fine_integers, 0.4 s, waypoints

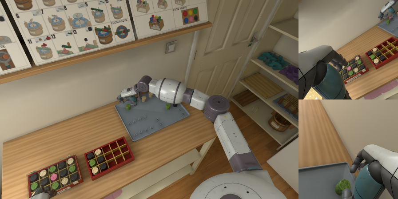R 979 -32 57, 3 4 -100, 71 71 5, 29, tips 24 24 133, 25 92 135, 9 55 93. L 426 450 331, 0 -1 -100, -100 -1 0, 119, tips 21 14 152, 30 -130 154, 6 -130 154. Base. Camera 199 222 1024, 58 -32 -75, -47 -88 1
97855,-3219,5658,11965,28947,733,2853,2438,2431,13334,2491,9194,13510,854,5453,9261,42599,44997,33094,22243,-22069,171,11900,2146,1367,15190,2992,-12963,15359,582,-13014,15448,0,0,0

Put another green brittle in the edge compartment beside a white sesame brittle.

97875,-3278,5103,11965,28862,717,2849,2450,2381,13310,2489,9224,13519,856,5435,9219,42505,45039,33115,22240,-22067,182,11900,2146,1367,15190,2992,-12962,15359,582,-13013,15448,2,9,2
